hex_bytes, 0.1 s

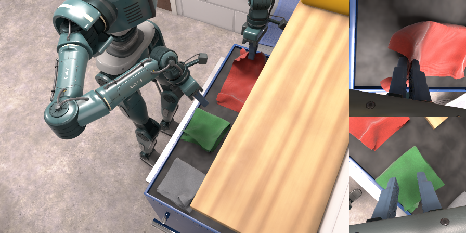R -20 890 575, 44 89 -9, 45 -31 -84, 29. L 166 946 786, -6 97 -24, -49 -24 -84, 6. Base. Camera 1417, -10 86 50, 99 12 0

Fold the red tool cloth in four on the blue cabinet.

800800800800800800BD68038567DA7A38027FAF5C800800800
